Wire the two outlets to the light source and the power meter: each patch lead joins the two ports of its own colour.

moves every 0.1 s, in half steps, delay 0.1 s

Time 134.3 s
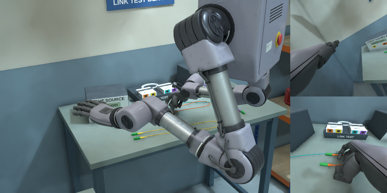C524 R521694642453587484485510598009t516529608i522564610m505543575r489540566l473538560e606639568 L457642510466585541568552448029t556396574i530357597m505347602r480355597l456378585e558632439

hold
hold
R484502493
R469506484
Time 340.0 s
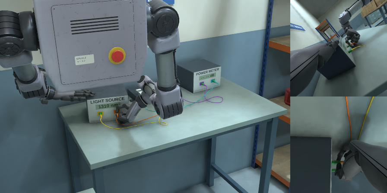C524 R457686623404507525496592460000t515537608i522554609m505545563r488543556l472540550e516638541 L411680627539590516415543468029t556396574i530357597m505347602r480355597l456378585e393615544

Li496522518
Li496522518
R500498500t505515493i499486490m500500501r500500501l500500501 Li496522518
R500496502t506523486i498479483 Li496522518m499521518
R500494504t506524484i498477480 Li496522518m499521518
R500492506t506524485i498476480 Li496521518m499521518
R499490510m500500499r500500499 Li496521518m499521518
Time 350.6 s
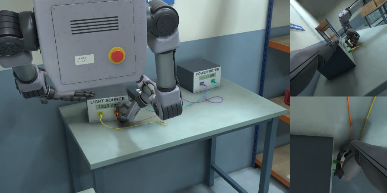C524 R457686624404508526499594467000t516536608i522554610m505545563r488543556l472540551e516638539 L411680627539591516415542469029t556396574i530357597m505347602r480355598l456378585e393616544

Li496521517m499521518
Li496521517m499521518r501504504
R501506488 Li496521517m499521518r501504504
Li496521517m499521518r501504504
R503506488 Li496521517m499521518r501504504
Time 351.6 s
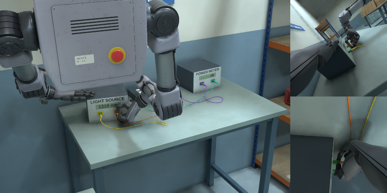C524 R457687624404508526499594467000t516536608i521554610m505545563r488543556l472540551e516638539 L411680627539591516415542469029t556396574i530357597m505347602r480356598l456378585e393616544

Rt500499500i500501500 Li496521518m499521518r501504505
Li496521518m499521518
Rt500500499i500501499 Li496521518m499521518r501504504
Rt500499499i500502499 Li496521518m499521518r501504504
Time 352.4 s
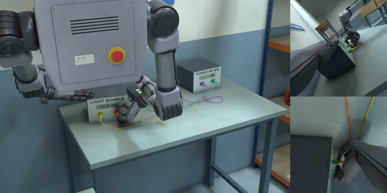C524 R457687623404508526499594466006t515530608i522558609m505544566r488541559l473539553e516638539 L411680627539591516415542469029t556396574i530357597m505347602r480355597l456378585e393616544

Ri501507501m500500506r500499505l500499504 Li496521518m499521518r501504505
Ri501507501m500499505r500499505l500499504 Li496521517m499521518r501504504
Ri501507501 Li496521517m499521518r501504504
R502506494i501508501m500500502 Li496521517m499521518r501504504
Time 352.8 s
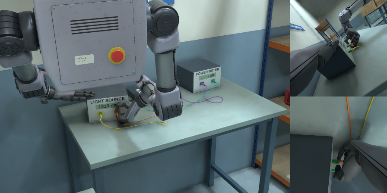C524 R456686624404508526499594466005t516531608i522560609m505543573r489540565l473538559e516638539 L411680627539591516415542469029t556396574i530357597m505347602r480355597l456378585e393615544

R504506496m500500502 Li496521517m499521518r501504504
R504506496 Li496521517m499521518r501504504
R504506496 Li496521517m499521518r501504504
Ri501506502 Li496521518m499521518r501504505
Li496521518m499521518r501504505
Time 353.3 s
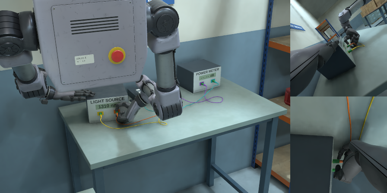C524 R457686624404508526499594466007t516531608i522563609m505543575r489540566l473538559e516638539 L411680627539591516415542469029t556396574i530357597m505347602r480355597l456378585e393616544

Rm500501501 Li496521518m499521518r501504505
Ri500504501 Li496521518m499521518r501504505
R502508494500500500500 Li496521518m499521518r501504505
R502508496498500500500i500503500 Li496521518m499521518r501504504
R502506496496500498500 Li496521518m499521518r501506505
R502506496496500498500i500503500 Li496521518m499521518r501505505
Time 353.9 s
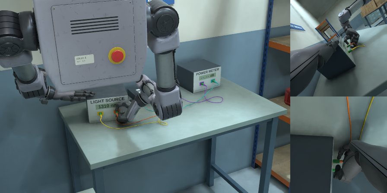C524 R457686624404509526499594465007t516531608i522563610m505544575r489540566l473538559e516638539 L411680627539591516415542469029t556396574i530357597m505347602r480355598l456378585e393616544

Rt500503500i500497500m500499499 Li496521518m499521518r501504504
R500508494t500504500i500495500 Li496521518m499521518r501504505
R500506494500500500500t500504500i500495500 Li496521517m499521518
R500504496i500495500 Li496521517m499521518r501504505
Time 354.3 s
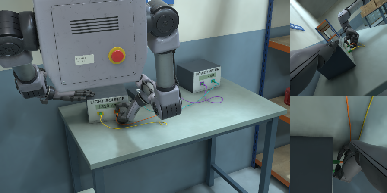C524 R457687624404511526501593463003t516533608i522560610m505543574r489540566l473538559e515638540 L411680627539591516415542469029t556396574i530357597m505347602r480355597l456378585e393616544

Rt500502500i500495500 Li496521517m499522518r501504504
Rt500497500i500495500 Li496521517m499521518r501504504
Rt500500499i500499499 Li496521517m499521518r501504504
Rt501504498i500496497m500500498r500500499l500500499 Li496521517m499521518r501504504
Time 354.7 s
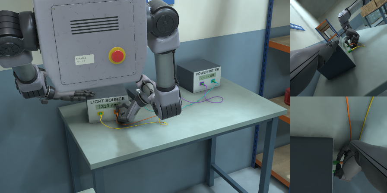C524 R457687624404511526501593463000t515534609i522555610m505543574r489540566l473538559e515638540 L411680627539591516415543469029t556396574i530357597m505347602r480355598l456378585e393616544

Rt501507497i500495496m500500497r500500497l500500497 Li496521517m499521518r501504504
Rt501504498i500496497m500500497 Li496521517m499521518r501504504
Rt501505499i500495498m500500497r500500497l500500498 Li496521517m499521518r501504505
Rt501505498m500500497r500500497l500500498 Li496521517m499521518r501505505
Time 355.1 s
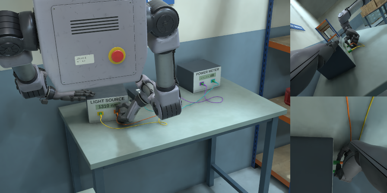C524 R457687624404511526500593464000t515535608i522554609m505543571r489540563l473538557e515638540 L411680627539591516415542469029t556396574i530357597m505347602r480356597l456378585e393616544

Rm500500497l500500498 Li496521517m499521518r501504505
R500502496m500500497r500500497l500500498 Li496520517m499521518r501504504
R502502496t501506498i500494497m500500497l500501498 Li496520517m499521518r501504505
Rm500500497r500501497l500501498 Li496520517m499521518r501504505
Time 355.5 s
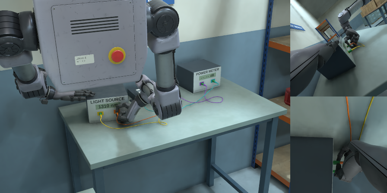C524 R457687624404511526500593464000t515535608i521554609m505543568r489541560l473538555e515638540 L411680627539591516415543469029t556396574i530357597m505347602r480355598l456378585e393616544

Rt501507497m500500497l500501498 Li496520518m499521518r501504505
Rm500501498r500501498l500501498 Li496521518m499521518r501504504
Rm500501498r500501498 Li496521518m499521518r501503503
R500502494t502509496i499492495m500501499r500501499l500501499 Li496520517m499521518r501504504
R501504490t502510496i499491495 Li496520517m499521518r501504505
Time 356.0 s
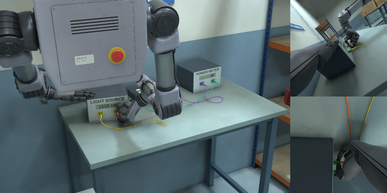C524 R457687624404511526500593464000t515535608i521554609m505544563r488542556l472540551e515638540 L411680627539591516415542469030t556396574i530357597m505347602r480355597l456378585e393616544

R503504488t502511495r500501500 Li496520517m499521518r501504505
R503506484i499490494 Li496521517m499521518r501505505
R503506482t502513494i499489493 Li496521517m499521518r501503503
Rt502513493 Li496521517m499521518r501504504
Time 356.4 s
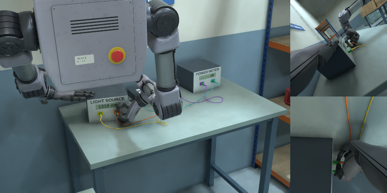C524 R457687624404510526500593464000t515535609i521554610m505545563r488543556l472540551e516638539 L411680627539591516415542469029t556396574i530357597m505347602r480355598l456378585e393616544

Li496521517m499521518r501504504
Li496521517m499521518r501504504
Li496520517m499521518r501504504
R503504488 Li496520517m499521518r501504504
R502504492 Li496520517m499521518r501504505
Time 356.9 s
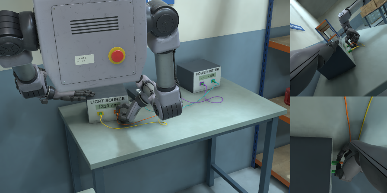C524 R457687624404510526500593464000t515536608i521553610m505545563r488543556l472540551e516638539 L411680627539591516415542469029t556396574i530357597m505347602r480356597l456378585e393616544

R502502496 Li496520518m499521518r501505505
R500498500 Li496520518m499521518r501505505
R500496504 Li496521518m499521518r501504505
R500496506 Li496520517m499521518r501505506
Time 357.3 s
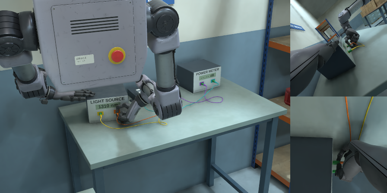C524 R457687624404511526501593463000t514537608i521554610m505545563r488543556l472540551e515638540 L411680627539591516415542469030t556396574i530357597m505347602r480355597l456378585e393616544

R500496506 Li496521517m499521518r501505505
R500496506 Li496520517m499521518r501505505
Li496520517m499521518r501505505
Li496520517m499521518r501505505
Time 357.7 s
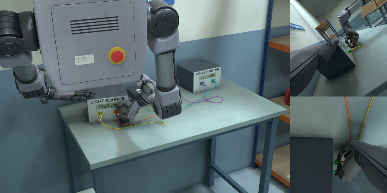C524 R457686625404511526501593463000t513538607i521554610m505545563r488543556l472540551e515638541 L411680627539591516415542468029t556396574i530357597m505347602r480355597l456378585e393615544

Rt505510495i499488492 Li496520517m499521518r501505505
R498494506t506517491i499482487 Li496520517m499521518r501505506
R498492506502500498500t507523485i498476480 Li496520517m499521518r501505506
R497492510502500496500t507524485 Li496520517m499521518r501505506
R497490512502500496500t507523485i498475479 Li496520517m499521518r501505506
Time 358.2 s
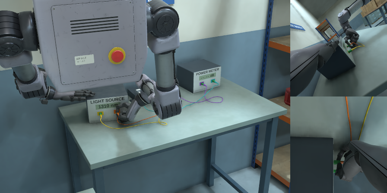C524 R457686625404512526501593463000t514539607i522554610m505545563r488543556l472540551e515638541 L411680627539591516415542468029t556396574i530357597m505347602r480355597l456378585e393615544

R495486516502500494500t507522486 Li496520517m499521518r501505506
R495484518504500492500t507521486i498475479 Li496520517m499521518r501505505
R495484518 Li496520517m499521518r501506506
Li496520517m499521518r501505505
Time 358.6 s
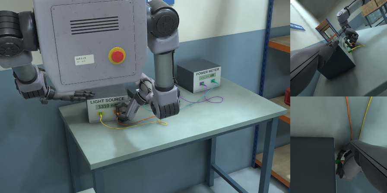C524 R457686625405516526505592462000t513541606i522556610m505545563r488543556l472540551e513638541 L411680627539591516415542468029t556396574i530357597m505347602r480355598l456378585e393616544

Li496520517m499521518r501505505
Li496520517m499521518r501505505
Li496520517m499521518r501505505
R497488516504500496500 Li496520517m499521518r501505506
R495486518506500494500 Li496520517m499522518r501505506
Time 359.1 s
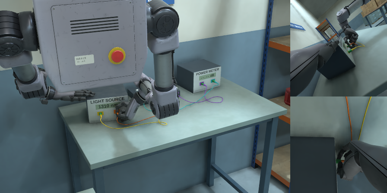C524 R457686626405517526506593463000t513542606i522556610m505545563r488543556l472540551e513638542 L411680627539591516415542468029t556396574i530357597m505347602r480355597l456378585e393615544

R495486518506500492500t507520487i498473479 Li496520517m499522518r501505506
R495484520507500490500 Li496520517m499522518r501505506
Li496520517m499521518r501505505
R497486518504498496500 Li496520517m499521518r501504504
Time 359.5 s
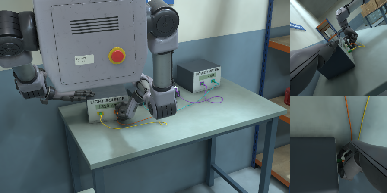C524 R456686626406522527511592464000t512544605i522558611m505545563r488543556l472540551e511638541 L411680627539591516415542468029t556396574i530357597m505347602r480355597l456378585e393615544

R497486518 Li496520517m499521518r501504504
Li496520517m499522518r501505505
R497486516506500500500 Li496520517m499522519r501506506
Li496520517m499522519r501506506
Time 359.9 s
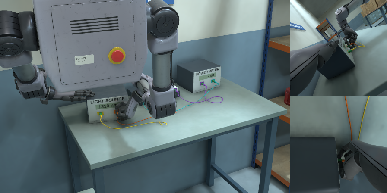C524 R456686626406523526512592463000t511544605i522558611m505545563r488543556l472540551e510638542 L411680627539591516415542468029t556396574i530357597m505347602r480355597l456378585e393615544

Li496520516m499522519r501505506
R497490512t507515491i498474481 Li496520516m499522519r501506506
R500496504t507512493i498476484 Li496520516m499522519r501506506
R500500498t506510494i498478486 Li496521517m499522519r501506506
R500502494t506510495i499480487 Li496521517m499522519r501506506
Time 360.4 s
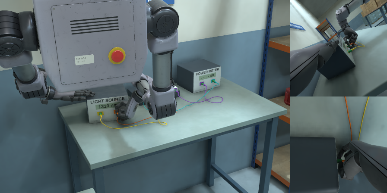C524 R456686626406522527512593464000t512543605i522557611m505545563r488543556l472540551e510638541 L411680627539591516415542468029t556396574i530357597m505346602r480355597l456378585e393616544

R503504490t505509495i498481488 Li496520517m499522519r502506507
R503504488i499482488 Li496520517m499522518r502506507
R503506488t505510495i499483489 Li496520517m499522518r502506506
R503504488t505510495 Li496521518m499522518r501505506
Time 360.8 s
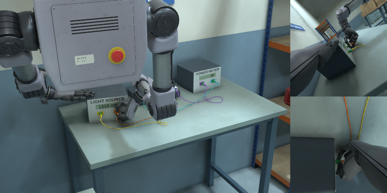C524 R457686625406522527512593466000t513540606i522556611m505545563r488543556l472540551e511639539 L411680627539590516415543469029t556396574i530357597m505347602r480356598l456378585e393616544

R503504486i499484490 Li496521518m499521518r501505506
Rt504510495i499485490 Li496520517m499521518r501505506
Li496520517m499521518r501504505
Li496520517m499521518r501504505
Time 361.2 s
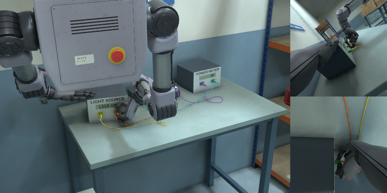C524 R457687625406522527512593466000t514539607i522555611m505545563r488543556l472540551e511639539 L411680627539590517415543469029t556396574i530357597m505347602r480355598l456378585e393616544

Li496520517m499521518r501505505
Rt505517490i499480484 Li496520517m499521518r501505505
R503504490t506523485i498474478 Li496520517m499521518r501505504
Rt503512494i499485491 Li496520517m499521518r501504504
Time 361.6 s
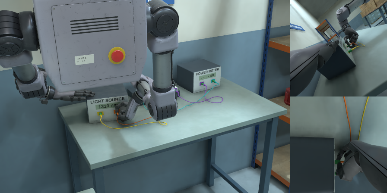C524 R457687625406522527512593466000t513540607i522555611m505545563r488543556l472540551e511639539 L411680627539590516415543469029t556396574i530357597m505347602r480355598l456378585e393616544

Rt501499500i500500501 Li496520517m499521518r501505505
R501502488i500501500 Li496520517m499521518r501505505
Rt501499500i500501499 Li496520517m499521518r501505505
Rt500499500i500501499 Li496520517m499521518r501505505
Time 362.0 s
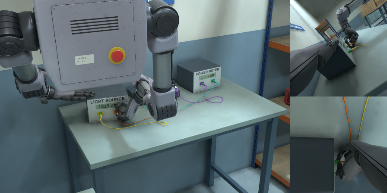C524 R457687625406522527512593466000t513538607i522556613m505545563r488543556l472540551e511639538 L411680627539591516415542469029t556396574i530357597m505347602r480356598l456378585e393616544

Rt500499500 Li496520517m499521518r502505506
Rt500495500i501504499m500500501 Li496520517m499521518r502506506
Rt501492501i501507498m500499505r500498504l500499504 Li496520517m499521518r502505506
Ri500505498m500500506r500499505l501497505 Li496520517m499521518r501505505
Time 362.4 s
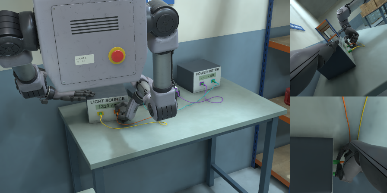C524 R457687624406522527512593466002t514534607i522560611m505544564r488543556l472540551e511639538 L411680627539591516415543469029t556396574i530357597m505347602r480356598l456378585e393615544

Rt501497501i500501499m500500506r500499505l501498506 Li496520517m499521518r501505505
R502502496t501499501i500501500m500500506r500499505l500499504 Li496520517m499521518r501505505
R504502496t501500500i500501500m500499505r500499504l500500503 Li496520517m499521518r501505506
R510500495t501499500i500502500r500499504 Li496520517m499521518r502505506
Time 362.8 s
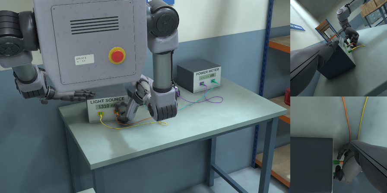C524 R457687625406522527512593466009t515529608i522563610m505544572r489541563l473538558e511639538 L411680627539591516415542469029t556396574i530357597m505347602r480356597l456378585e393616544

R516500493l500500501 Li496520517m499521518r501505506
R522500493 Li496520517m499521518r502505505
R527500492 Li496520517m499521518r502505505
R523500491 Li496520517m499521518r502505505
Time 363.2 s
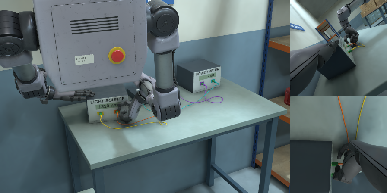C524 R461686624406522527512593466010t516529608i522565610m505543574r489540566l473538559e514639538 L411680627539591516415542469029t556396574i530357597m505347602r480355598l456378585e393616544

Li496520517m499521518r501505505
Li496520517m499521518r501505505
Li496520517m499521518r501505505
Li496520517m499521518r502505506
R496502496500500502500t500501500i500499500 Li496520517m499521518r502505506
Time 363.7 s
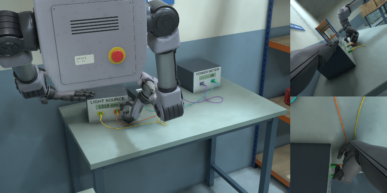C524 R463686624406522527512593466010t516529608i522565610m505543574r489540566l473538559e517639537 L411680627539591516415542469029t556396574i530357597m505347602r480356597l456378585e393616544

R488504497500500508500t500503499i500497499r500500499 Li496520517m499521518r502505506
R480506499497500510500t500502500i500499500r500499500 Li496520517m499521518r502505505
R476504501497500512500i500498499 Li496520517m499521518r502505505
R478504501499500512500t501505499i500495498m500500498r500500498l500500498 Li496520517m499521518r502505505
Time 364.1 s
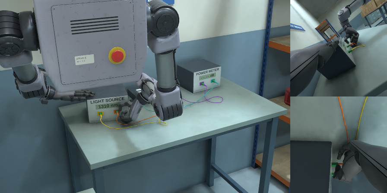C524 R460686624405517526507593465007t516531608i522563609m505543574r489540566l473538559e516638538 L411680627539591516415542469029t556396574i530357597m505347602r480356598l456378585e393616544

R486504497499500512500t500499500i500499500m500500501r500501500l500500501 Li496520517m499521518r502505505
R492504496500500508500t500501499i500499500m500500501l500500501 Li496520517m499521518r502505505
R498502496500500504500t499498501i500502502r500500501 Li496520517m499521518r502505506
Ri500502501 Li496520517m499521518r502505506
